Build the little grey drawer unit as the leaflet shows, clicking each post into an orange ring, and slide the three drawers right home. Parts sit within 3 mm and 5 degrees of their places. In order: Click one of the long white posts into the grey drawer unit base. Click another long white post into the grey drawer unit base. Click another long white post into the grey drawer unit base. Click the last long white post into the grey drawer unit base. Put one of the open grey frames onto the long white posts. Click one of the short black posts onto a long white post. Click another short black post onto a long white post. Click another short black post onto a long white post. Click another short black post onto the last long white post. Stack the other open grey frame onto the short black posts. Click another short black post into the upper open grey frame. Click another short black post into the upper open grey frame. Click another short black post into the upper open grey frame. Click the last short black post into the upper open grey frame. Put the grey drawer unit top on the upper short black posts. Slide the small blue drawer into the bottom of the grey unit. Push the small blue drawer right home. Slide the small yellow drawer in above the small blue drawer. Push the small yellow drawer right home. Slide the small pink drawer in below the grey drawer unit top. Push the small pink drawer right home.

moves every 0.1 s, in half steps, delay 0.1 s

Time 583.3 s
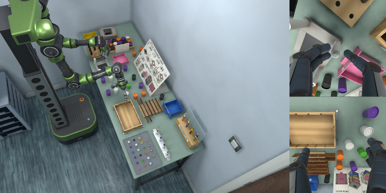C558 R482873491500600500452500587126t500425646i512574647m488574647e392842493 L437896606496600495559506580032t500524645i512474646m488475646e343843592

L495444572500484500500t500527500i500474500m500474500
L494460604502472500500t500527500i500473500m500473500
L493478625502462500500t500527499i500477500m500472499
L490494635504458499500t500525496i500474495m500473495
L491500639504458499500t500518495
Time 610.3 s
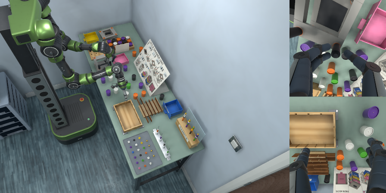C558 R482873491500600500452500587126t500425646i512574647m488574647e392842493 L452882576497600499572503569029t500523645i512476647m488477646e358840585

L443464561500492498500t500498500i500503500m500502500
L418490587500486500500t500494498i500505499m500505499
L406510599500484500500t500501501i500501501m500500501
L401524604502482500500
L401532604502482500500i500499500
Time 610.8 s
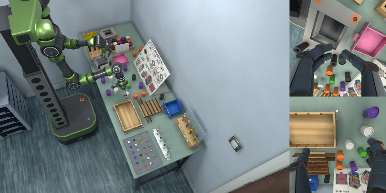C558 R482873491500600500452499587126t500425646i512574647m488574647e392842493 L441876588498600499568502574019t500518644i512481646m488481646e347842589

L401534604502482500500
L401536604502482500500
L401536604502482500500i500499500
L401536604502482500500
L401536604502482500500
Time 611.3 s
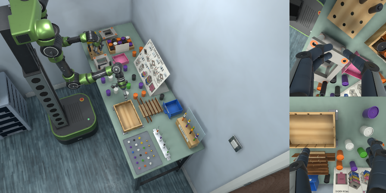C558 R482873491500600500452499587126t500425646i512574647m488574647e392842493 L423882607499600499559502581023t500521646i512481646m488480647e326843591

L401536604502482500500
L402540602502482500500
L408542597502484500500
L428546574502488500500
L453544548
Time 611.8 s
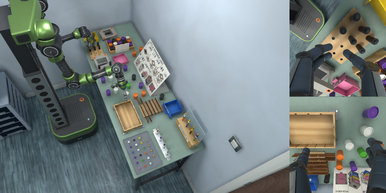C558 R482873492500600500452500587126t500425646i512574647m488574647e392842493 L401891631499600499547501588024t500521646i512480646m488480647e314841583

L475532524
hold
hold
hold
hold
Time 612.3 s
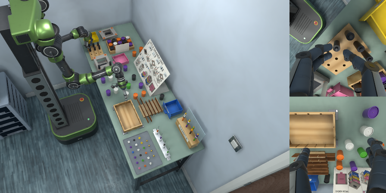C558 R482873492500600500452500587126t500425646i512574647m488574647e392842493 L395897637499600500545501590024t500521646i512480646m488480647e312840579

L500514498
L501528496502500498500
L501538496
L500538498t500495500i500504500m500505500
L498528498
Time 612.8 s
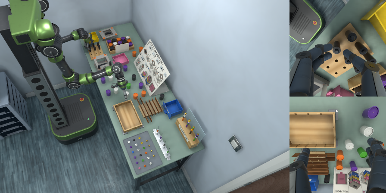C558 R482873492500600500452500587126t500425646i512574647m488574647e392842493 L396902636500600500545500590024t500521646i512480646m488480647e312840579

L498516500t500495500i500505500m500506500
L498508500t500494500i500505500m500506500
Lt500495500i500505500m500506500
Lt500496498i500502499m500503498
Lt500489495i500508497m500509496
Lt500482490i500514494m500514493
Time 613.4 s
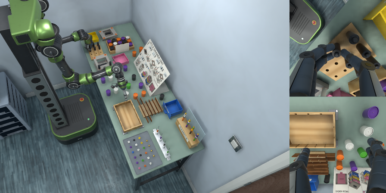C558 R482873491500600500452500587126t500425646i512574647m488574647e392842493 L396904636500600500545499590012t500515646i512485647m488486648e312840579

Lt500480490i500516493m500516493
L498488498i500516493m500516493
L498468498
L502442490
L510418474
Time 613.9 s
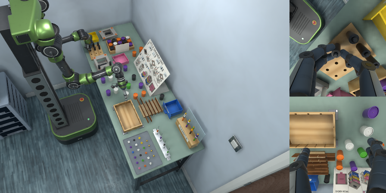C558 R482873492500600500452500587126t500425646i512574647m488574647e392842493 L395903636500600500544500590009t500512644i512486646m488487646e312840579

L519406451
L528408429
L535420410
L539434399498498500500
L542444390
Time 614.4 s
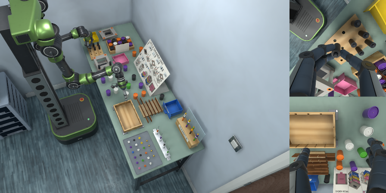C558 R482873492500600500452500587126t500425646i512574647m488574647e392842493 L400886626500600501545499590009t500512644i512486646m488487646e310840583

L546450388
L545456386
L545460386
L538476403
L526498431
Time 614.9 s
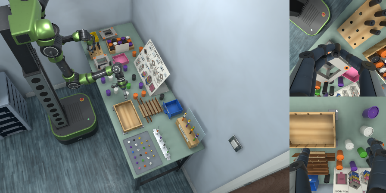C558 R482873492500600500452500587126t500425646i512574647m488574647e392842493 L409876604500600501544499590009t500512644i512486646m488487646e318842592

L514510461
L505512483
Lt500483492i500517493m500516493
L498502498
hold
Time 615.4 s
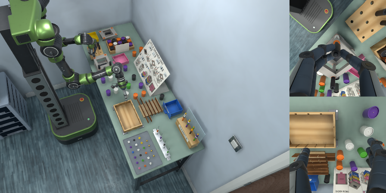C558 R482873491500600500452500587126t500425646i512574647m488574647e392842493 L413876595500600500544500590009t500512644i512486646m488487646e323843593

hold
L498506500494500503500
L500512502490500503500
L500518502
L498522502
L498524500
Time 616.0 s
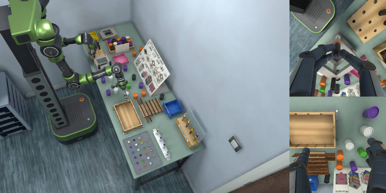C558 R482873491500600500452500587126t500425646i512574647m488574647e392842493 L413878595498600496544504590009t500512644i512486646m488487646e324843593

L498524500
L498524500
L498524500
L498526500
L496530501
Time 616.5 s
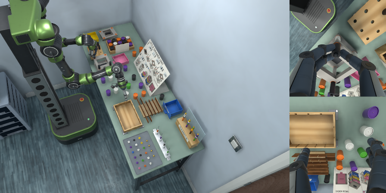C558 R482873491500600500452500587126t500425646i512574647m488574647e392842493 L414882595499600496544504590008t500512644i512486646m488487646e323843593

L496530501t500482491i500515494m500515494
hold
hold
hold
L496512501t500487495i500512497m500511496
L498500500t500496499i500504499m500504499
